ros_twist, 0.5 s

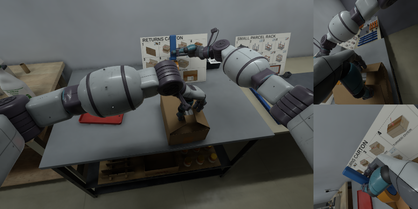R 956 -211 295, 2 100 -6, 85 -5 -53, 16, tips 21 39 153, 31 75 154, 7 76 155. L 569 -205 233, 0 0 -100, -43 90 0, 75, tips 22 -10 153, 30 -105 154, 6 -106 154. Base. Head -8 49. Camera 174 -11 756, 66 -9 -75, -13 -99 0

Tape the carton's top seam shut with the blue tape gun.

right_twist: {linear: {x: 0.006, y: -0.001, z: -0.077}, angular: {x: 0.02, y: 0.48, z: 0.01}}
right_gripper: {position: 0.001}
right_thumb: {thumb_x: 0.000, thumb_y: 0.000, thumb_z: 0.000}
right_index: {index_x: 0.000, index_y: 0.000, index_z: 0.000}
right_middle: {middle_x: 0.000, middle_y: 0.000, middle_z: 0.000}
left_twist: {linear: {x: 0.000, y: 0.000, z: -0.095}, angular: {x: 0.00, y: 0.00, z: 0.00}}
left_gripper: {position: 0.075}
left_thumb: {thumb_x: -0.002, thumb_y: 0.000, thumb_z: 0.000}
left_index: {index_x: 0.000, index_y: 0.000, index_z: 0.000}
left_middle: {middle_x: 0.000, middle_y: 0.002, middle_z: 0.001}
cmd_vel: {linear: {x: 0.000, y: 0.000}, angular: {z: 0.000}}
head: {pan: 0.00, tilt: 0.00}
